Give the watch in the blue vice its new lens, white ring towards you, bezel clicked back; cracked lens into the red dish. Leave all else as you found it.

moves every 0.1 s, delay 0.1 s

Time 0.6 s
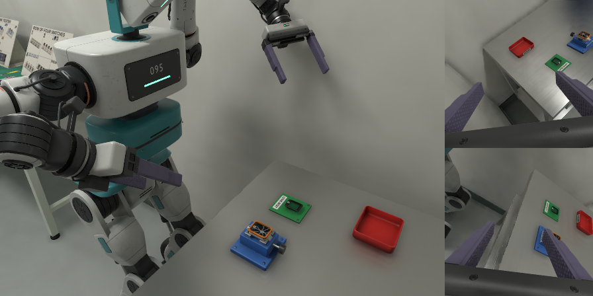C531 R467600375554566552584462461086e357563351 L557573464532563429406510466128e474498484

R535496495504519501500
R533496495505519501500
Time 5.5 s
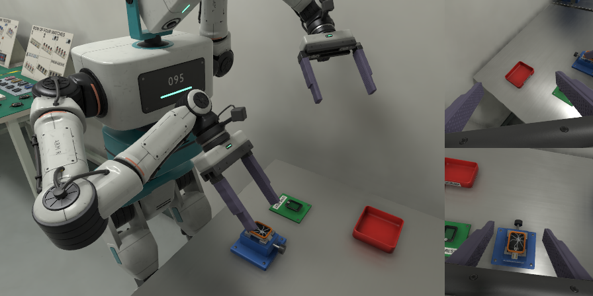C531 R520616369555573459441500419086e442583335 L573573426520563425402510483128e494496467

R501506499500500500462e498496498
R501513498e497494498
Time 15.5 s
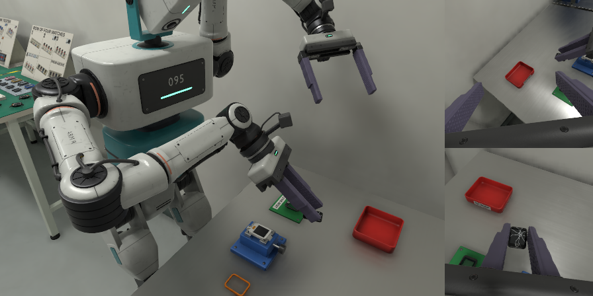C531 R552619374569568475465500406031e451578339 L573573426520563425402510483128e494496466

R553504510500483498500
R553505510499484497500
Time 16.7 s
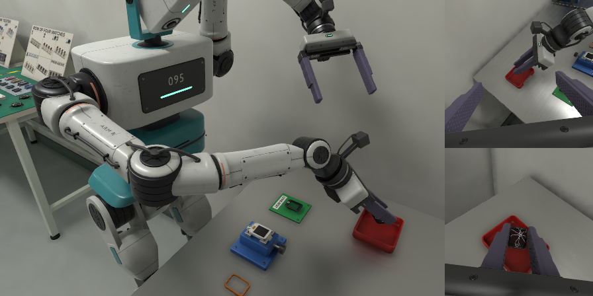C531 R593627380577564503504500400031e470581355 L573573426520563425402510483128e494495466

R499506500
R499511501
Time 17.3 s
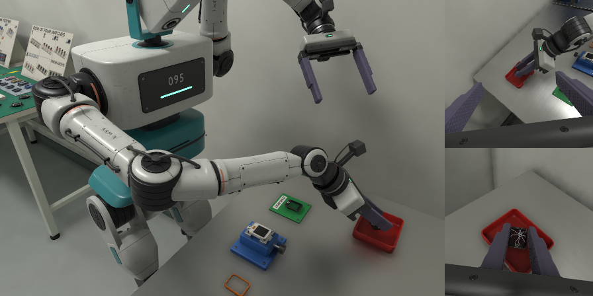C531 R592633381576565503504500400031e470584356 L573573426520563425402510483128e494495466

R500508500
R500505500500500500510
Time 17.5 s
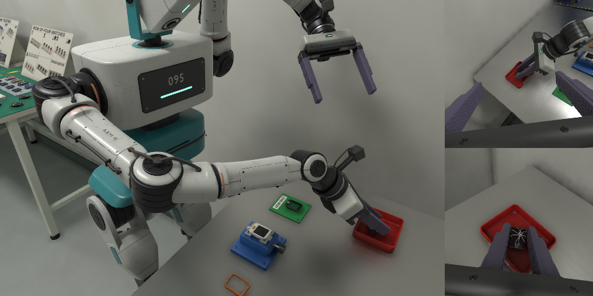C531 R592636381576565503504500400031e470585356 L573573426520563425402510483128e494495466

R500503500500500500507
hold
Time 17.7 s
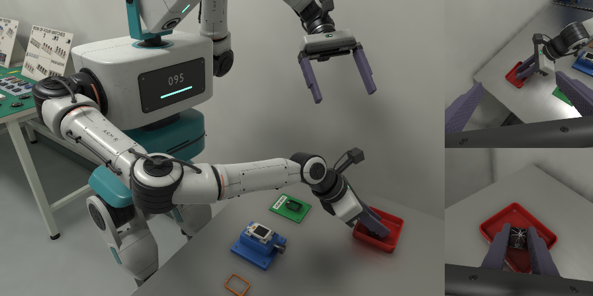C531 R592637381576565503504500400031e470586357 L573573426520563425402510483128e494495466

hold
hold
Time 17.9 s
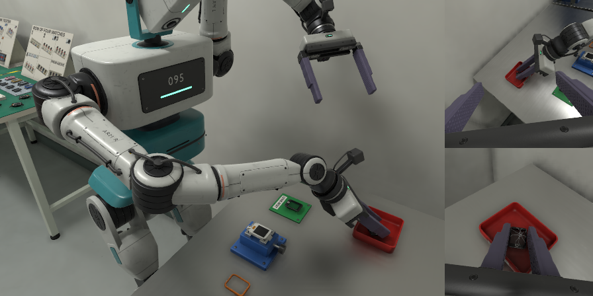C531 R592637381576565503504500400039e470586357 L573573426520563425402510483128e494495466

hold
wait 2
R500492500
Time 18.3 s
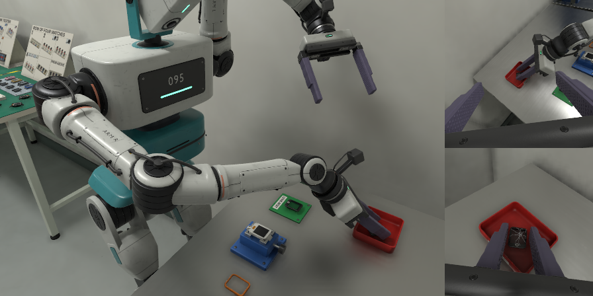C531 R592637381576565503504500400038e470586357 L573573426520563425402510483128e494495466

R500483501500501500500
R497471501500503500500
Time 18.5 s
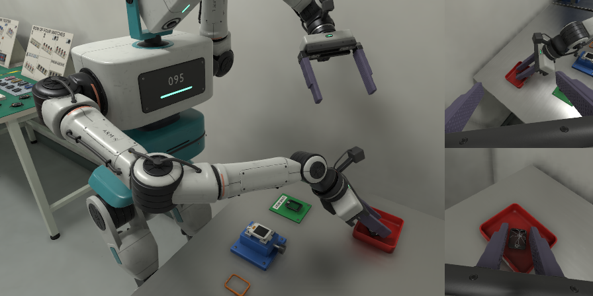C531 R592636381576565503504500400038e470585357 L573573426520563425402510483128e494495466

R491463503500506501540
R478463509500511502540
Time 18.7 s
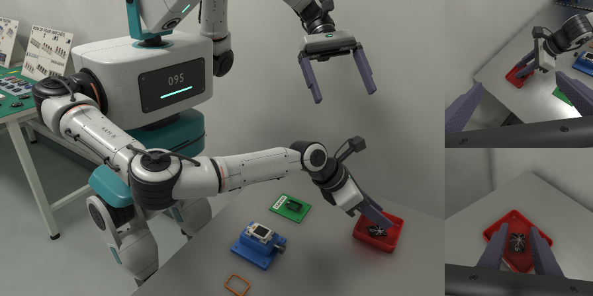C531 R591628381576565501501500400038e470583356 L573573426520563425402510483128e494495466

R466470514501516502540
R459481516501518502540
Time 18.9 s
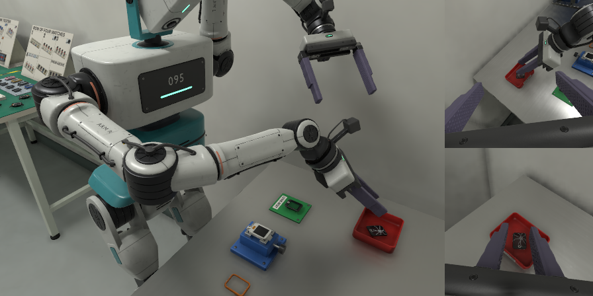C531 R585620384575566494492500400038e469578354 L573573426520563425402510483128e494495466

R456491516501519503540
R456498516500519503527e505494505
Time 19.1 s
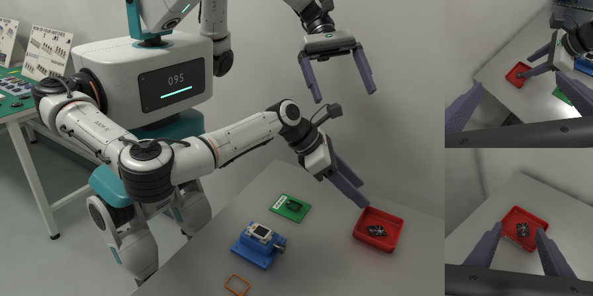C531 R579617386573567487481501402059e468576352 L573573426520563425402510483128e494495467

R456502517500519503500e509496510
R454507518501519503500e511499513
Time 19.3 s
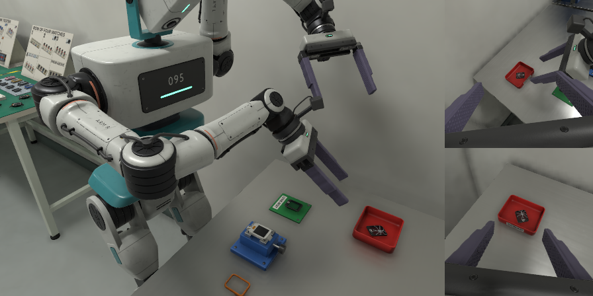C531 R567616391568568475465501406086e469575353 L573573426520563425402510483128e494495467

R454512518501518503500e512501515
R461518515500515503500e511499514
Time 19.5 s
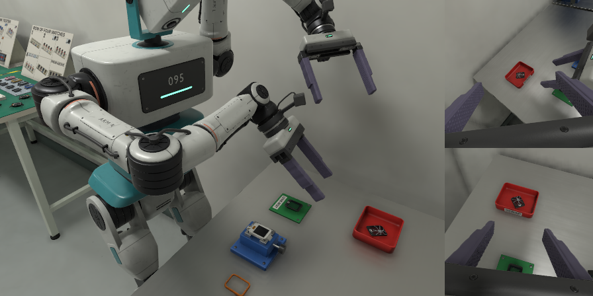C531 R557618395563570466452501412086e471575355 L573573426520563425402510483128e494496466

R471523512500511503500e510493513
R483522507500507502500e507492509
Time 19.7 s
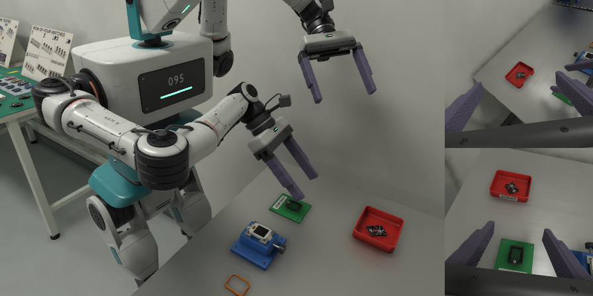C531 R549622398559571460443500418086e473575358 L573573426520563425402510483128e494496466

R493517503500504501500e505496507
R498509500
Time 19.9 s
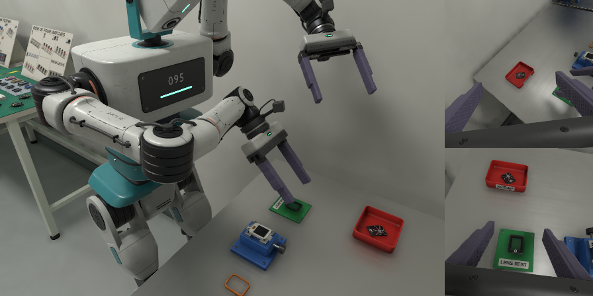C531 R546627399556571458440500420086e475573360 L573573426520563425402510483128e494495466

hold
R500501500
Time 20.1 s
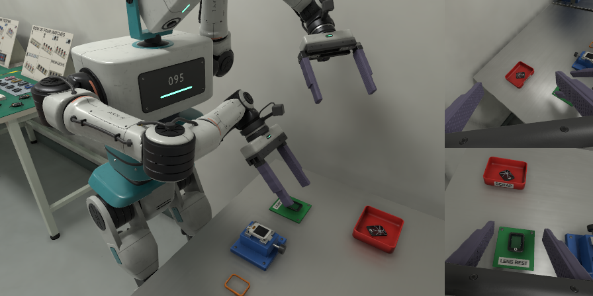C531 R546628399556571457439500421086e475572361 L573573426520563425402510483128e494495466

hold
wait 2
R500505501500500500460
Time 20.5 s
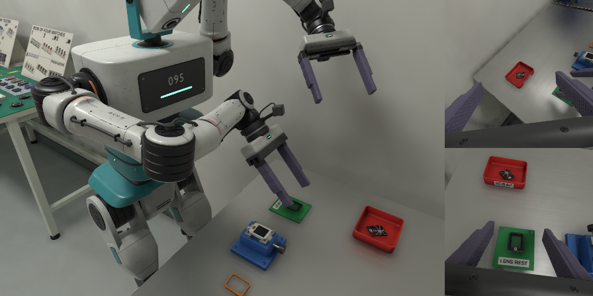C531 R546628399556571457439500421086e475573361 L573573426520563425402510483128e494495466

R501510501500499500460
R501512500500499500460
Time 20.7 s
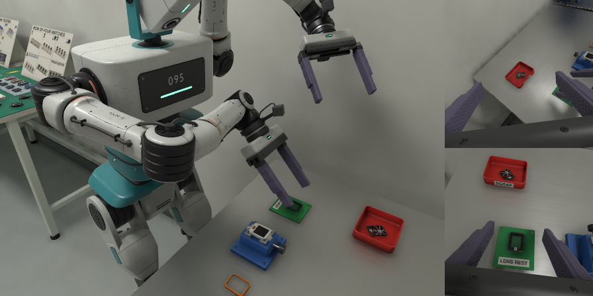C531 R546629399556571457439500421086e475573361 L573573426520563425402510483128e494495466

R500511500501499500466
R500509500
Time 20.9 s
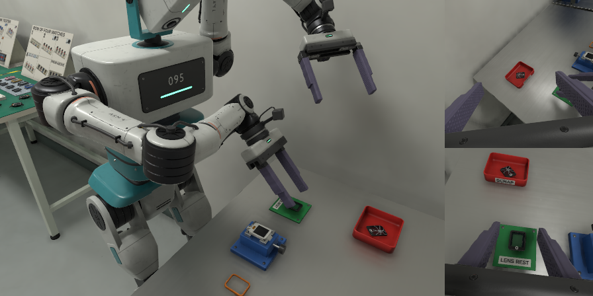C531 R546631399556571458440500420056e475574361 L573573426520563425402510483128e494495466

R500507500500499500500
R500506500
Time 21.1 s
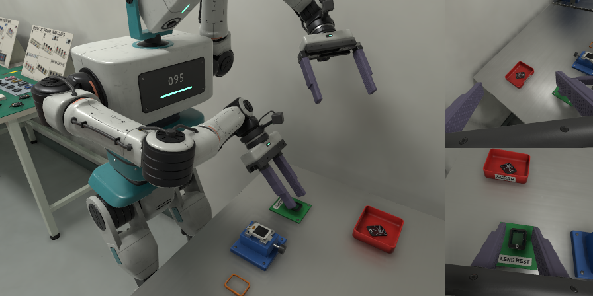C531 R546633399556572459440500420043e475575361 L573573426520563425402510483128e494495466

R500504500
hold
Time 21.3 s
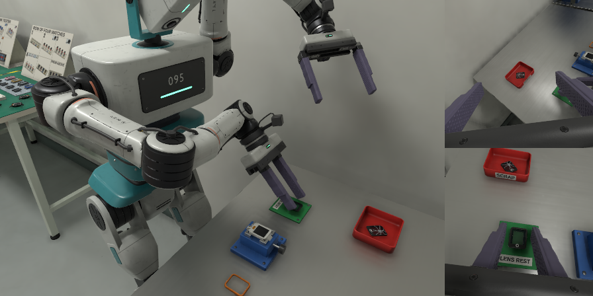C531 R546635399557571459441500419044e475576361 L573573426520563425402510483128e494495466

hold
hold
R499501500
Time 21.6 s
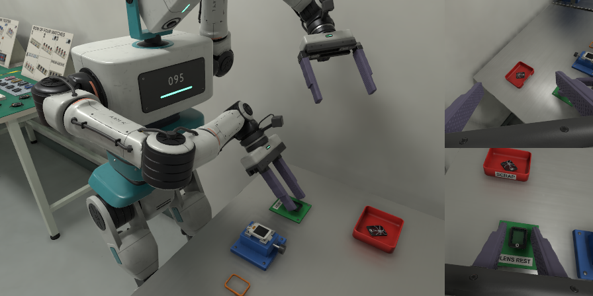C531 R546635399557571459441500419044e475576361 L573573426520563425402510483128e494495466

hold
hold
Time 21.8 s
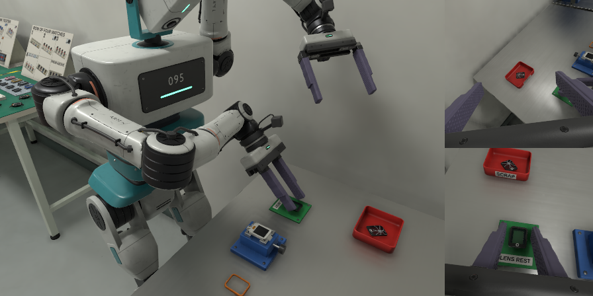C531 R546635399556571459441500419044e474576361 L573573426520563425402510483128e494495466

hold
R501500499
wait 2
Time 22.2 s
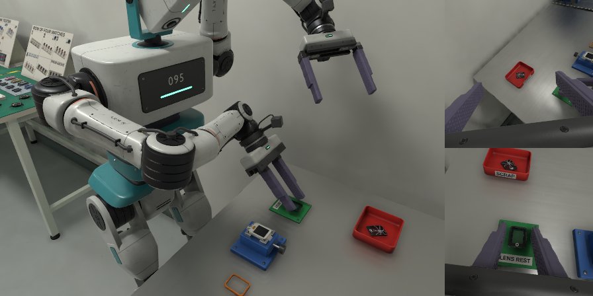C531 R546635399556571459441500419044e474576361 L573573426520563425402510483128e494495466

R500499500
hold
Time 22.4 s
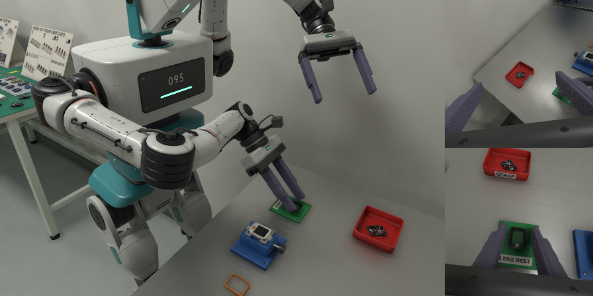C531 R546635399556571459441500419044e474576361 L573573426520563425402510483128e494495466

hold
R500500500499500500490
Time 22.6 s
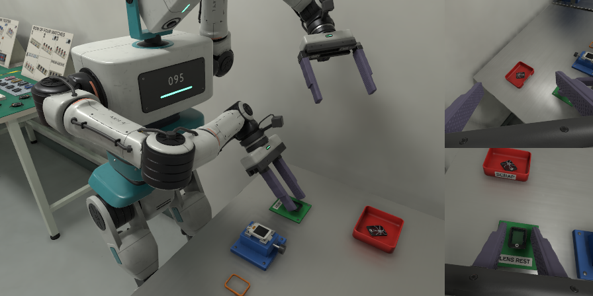C531 R546635399556571459441500419044e474576361 L573573426520563425402510483128e494495466

hold
R500500500500500500500
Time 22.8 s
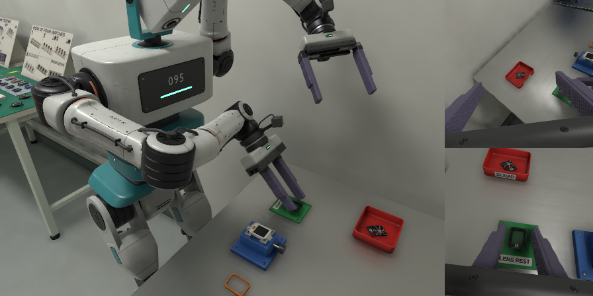C531 R546635399556571458441500419044e475576361 L573573426520563425402510483128e494495466

hold
R500500500500500500466
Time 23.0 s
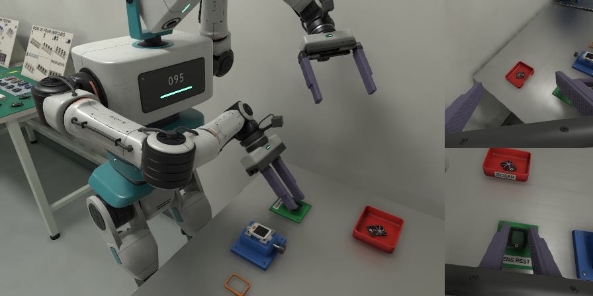C531 R546635399556571458441500419034e475576361 L573573426520563425402510483128e494495466

hold
hold
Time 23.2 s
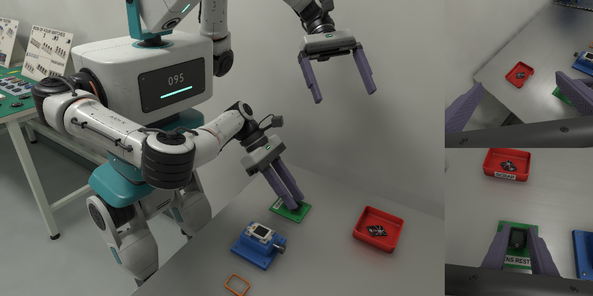C531 R546635399556571458441500419031e475576361 L573573426520563425402510483128e494495466

hold
R500494500
R499487500
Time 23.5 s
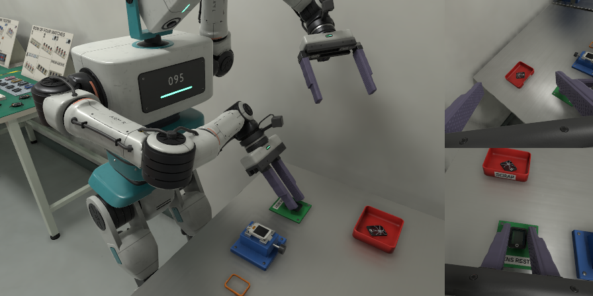C531 R546635399556571458441500419031e475576361 L573573426520563425402510483128e494495466

R497477497
R493469491
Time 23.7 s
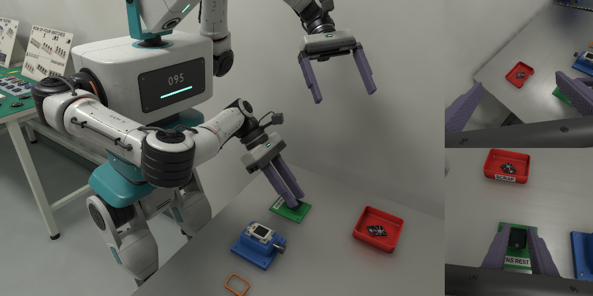C531 R546633399556571458441500419031e475575361 L573573426520563425402510483128e494495466

R484469480
R476474470
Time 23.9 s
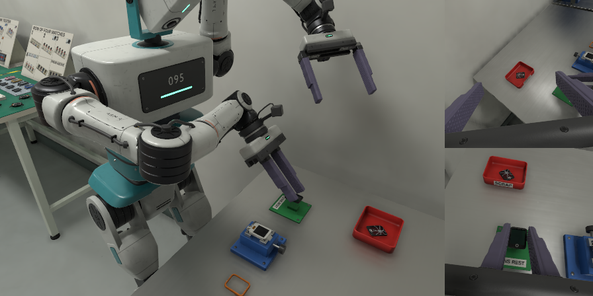C531 R545626397557571458441500419031e473572358 L573573426520563425402510483128e494495466

R470484463
R468493461e463492466
